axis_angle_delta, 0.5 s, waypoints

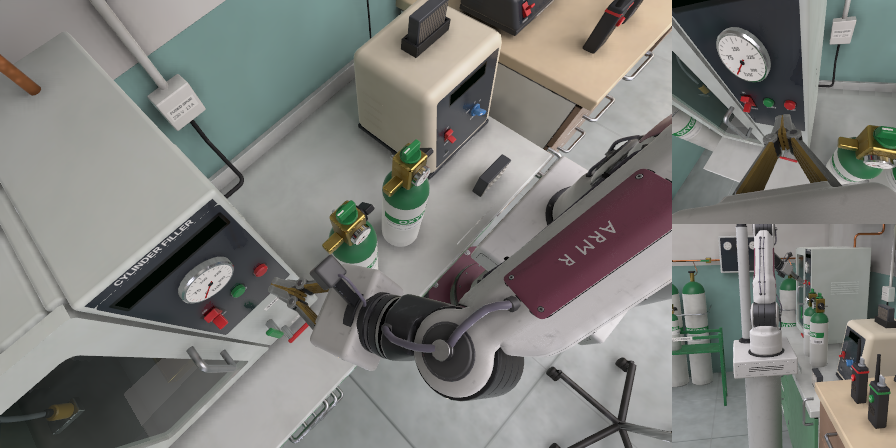R 295 548 428, 76 32 -56, 38 -92 0, 0. Camera 128 520 904, 35 -18 -92, -69 -72 -12

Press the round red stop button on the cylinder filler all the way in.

position: 4.1 0.6 -2.1; rotation: -0.79 -0.57 0.24 0.1; gripper: 0.0
